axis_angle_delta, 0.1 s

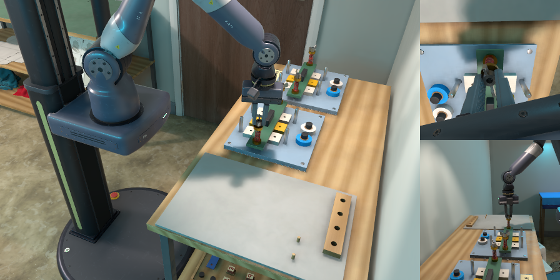R 480 123 905, 0 0 -100, -96 -27 0, 17. Base. Camera 697 -755 1531, -31 72 -62, 92 40 1

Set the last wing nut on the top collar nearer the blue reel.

position: 0.1 0.0 -0.1; rotation: 0.00 0.00 -1.00 28.0; gripper: 0.0
base: 0.0 0.0 0.0
